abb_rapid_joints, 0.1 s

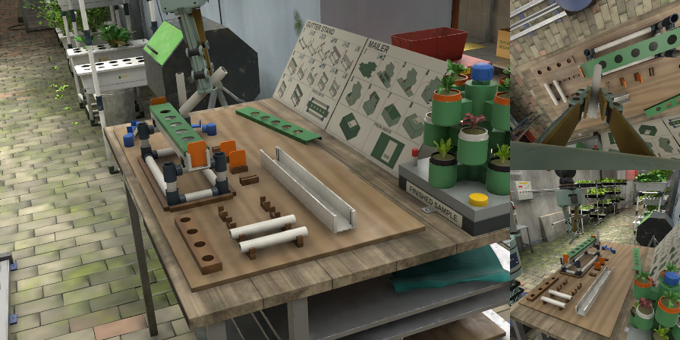R joints 1 27 101 -5 46 30, 799 -36 296, 11 -6 -99, 46 89 0, 20. Torso joints 153. Base. Camera 476 -1287 628, 29 87 -39, 93 -35 -7
MoveAbsJ [1.2,26.7,100.7,-4.7,46.4,29.5], vmax, fine, tool0;
g_MoveTo 20.4;
Set_torso [152.8];
Set_base [0.0,0.0,0.0];

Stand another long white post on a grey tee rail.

MoveAbsJ [-4.6,23.3,106.3,-13.3,40.2,46.4], vmax, fine, tool0;
g_MoveTo 0.0;
